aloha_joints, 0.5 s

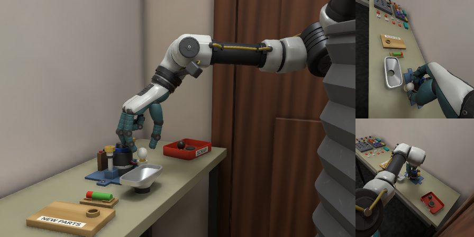R joints -5 41 101 53 -58 -19, 421 -390 79, 0 0 -100, 92 40 0, 31, tips 15 24 124, 24 70 126, 6 69 125, -10 40 66, -21 39 60. Torso joints 452. Base. Camera 349 397 284, -1 -98 -18, -100 1 0
[-0.082, 0.720, 1.757, 0.918, -1.012, -0.340, 0.32, 0.015, 0.024, 0.124, 0.024, 0.070, 0.126, 0.006, 0.069, 0.125, -0.010, 0.040, 0.066, -0.021, 0.039, 0.060, 0.452, 0.000, 0.000, 0.000]

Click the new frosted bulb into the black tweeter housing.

[-0.074, 0.688, 1.716, 0.909, -0.999, -0.381, 0.32, 0.015, 0.024, 0.124, 0.024, 0.070, 0.126, 0.007, 0.069, 0.125, -0.010, 0.041, 0.066, -0.021, 0.039, 0.059, 0.452, 0.000, 0.000, 0.000]
